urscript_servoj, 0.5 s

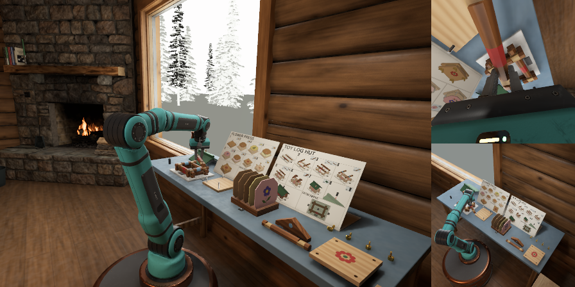R joints -25 -26 125 12 67 -43, 394 200 145, 15 28 -95, -90 43 -1, 23. Base. Camera -448 -938 540, 63 74 -21, 76 -64 3
servoj([-0.4306, -0.4522, 2.1734, 0.2097, 1.1720, -0.7523])
rq_move(202)
set_base([0.000, 0.000, 0.0000])

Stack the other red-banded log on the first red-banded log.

servoj([-0.7258, -0.2681, 2.1090, 0.2470, 1.0713, -0.8531])
rq_move(254)
